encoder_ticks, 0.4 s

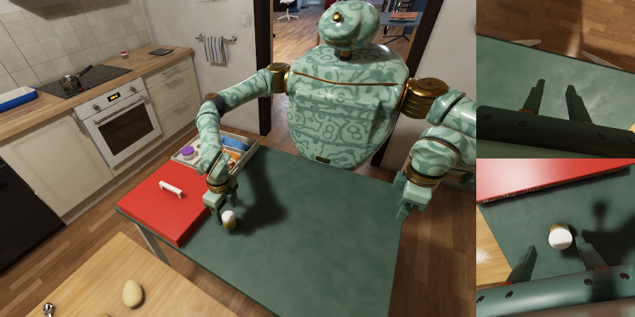R joints 99 25 -92 69 -123 106 99, 603 -168 79, 1 1 -100, -100 -3 -1, 66. L joints 86 64 -67 127 138 -128 19, 396 274 134, 0 -1 -100, 100 2 0, 37. Torso joints 285. Base. Camera 932 166 681, -61 -47 -64, -54 83 -10
3169,2338,1007,2839,644,3249,3176,66,3031,2774,1288,3494,3622,590,2265,37,285,0,0,2048

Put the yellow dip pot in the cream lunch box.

3147,2342,1007,2844,638,3229,3187,66,3031,2774,1288,3493,3622,590,2265,37,285,0,0,2048
